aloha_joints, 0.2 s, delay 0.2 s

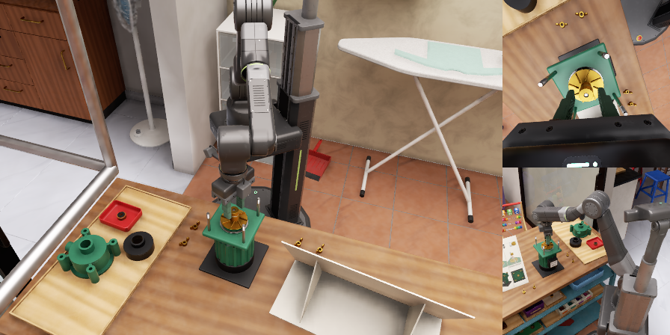R joints -71 41 70 0 69 135, 302 515 222, 0 0 -100, -89 -45 0, 40. Torso joints 483. Base. Camera 553 1203 1037, -29 -68 -67, -92 38 2
[-1.246, 0.715, 1.217, 0.001, 1.211, 2.349, 0.36, 0.483, 0.000, 0.000, 0.000]

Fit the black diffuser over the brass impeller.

[-1.224, 0.680, 1.177, 0.001, 1.286, 2.258, 0.54, 0.483, 0.000, 0.000, 0.000]
